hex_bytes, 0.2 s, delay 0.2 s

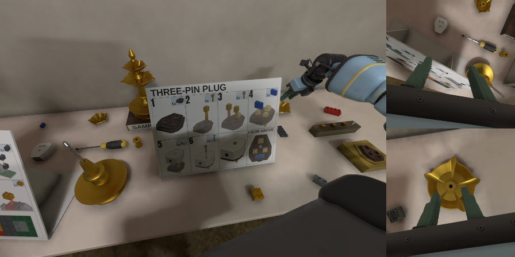R 451 401 597, -11 91 40, 96 0 27, 38. L -493 153 221, -8 95 30, 96 0 28, 64. Base. Head -20 46. Camera 484, 0 72 70, 100 0 0

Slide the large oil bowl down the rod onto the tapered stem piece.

7FF7FB8467F680081AA7F8008008008008008006B9800800800800800
